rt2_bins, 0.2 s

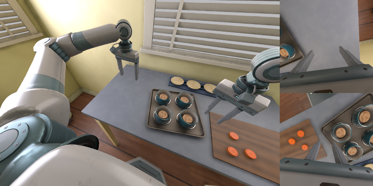R 467 -168 118, 0 1 -100, 47 88 1, 48. L 544 328 127, 0 0 -100, 0 100 0, 103. Base. Camera 126 36 502, 61 31 -73, 45 -89 0

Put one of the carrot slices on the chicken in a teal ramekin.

0 131 91 113 128 128 128 160 128 128 128 128 128 128 51 128 128 128
